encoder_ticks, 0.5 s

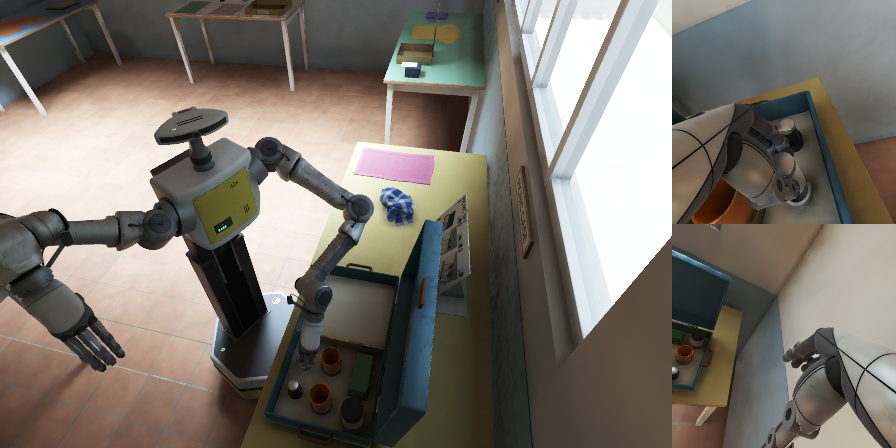R joints 50 126 -18 110 119 -75 21, 439 -513 652, 0 0 -100, 100 0 0, 104, tips 9 -10 133, 25 112 135, 7 113 135, -11 113 131. L joints 64 27 -88 102 41 -39 60, 541 -133 96, -20 -17 -96, -65 76 0, 27, tips 15 -28 134, 25 -71 135, 7 -73 136, -11 -67 132. Torso joints 834. Base. Camera 1061 -474 1326, -48 51 -71, 76 64 -5
2616,3484,1842,3302,3408,1190,2288,104,9,-10,133,25,112,135,7,113,135,-11,113,131,2777,2359,1041,3203,2519,1602,2725,27,15,-28,134,25,-71,135,7,-73,136,-11,-67,132,834,0,0,2048

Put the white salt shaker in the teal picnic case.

2616,3484,1842,3303,3408,1190,2289,104,9,-10,133,25,112,135,7,113,135,-11,113,131,2776,2361,1041,3205,2519,1602,2725,12,14,-39,132,24,-66,134,7,-69,134,-11,-67,132,834,0,0,2048
